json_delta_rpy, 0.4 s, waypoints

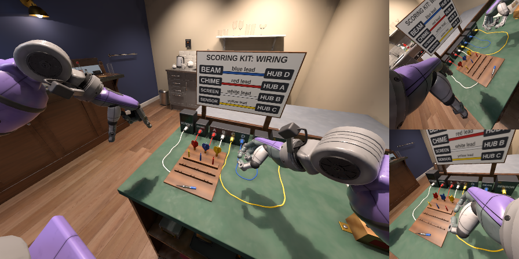R 470 73 147, -24 61 -75, 96 24 -11, 5, tips 18 32 106, 18 62 107, 7 44 74, -10 40 66. L 360 380 217, 0 1 -100, -95 30 0, 70, tips 15 12 123, 15 -102 125, 6 -43 74, -10 -40 66. Base. Head 30 33. Camera 168 45 438, 72 42 -54, 51 -86 0

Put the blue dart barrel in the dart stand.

{"right": {"position": {"x": -72.6, "y": 125.4, "z": -28.9}, "rotation": {"roll": -22.7, "pitch": -11.2, "yaw": 13.8}, "thumb": {"thumb_x": 0.1, "thumb_y": 0.7, "thumb_z": -0.1}, "index": {"index_x": -0.3, "index_y": -0.6, "index_z": -0.4}, "middle": {"middle_x": 0.0, "middle_y": -0.3, "middle_z": -0.3}, "ring": {"ring_x": 0.0, "ring_y": 0.5, "ring_z": -0.4}}, "left": {"position": {"x": -0.1, "y": 0.1, "z": -0.3}, "rotation": {"roll": -0.1, "pitch": 0.0, "yaw": 0.0}, "thumb": {"thumb_x": 0.0, "thumb_y": 0.1, "thumb_z": 0.2}, "index": {"index_x": 0.0, "index_y": -3.9, "index_z": -1.5}, "middle": {"middle_x": -0.1, "middle_y": -0.1, "middle_z": -0.2}, "ring": {"ring_x": 0.0, "ring_y": 0.0, "ring_z": -0.7}}, "base": {"forward": -0.1, "left": -0.2, "turn_left": 0.0}}
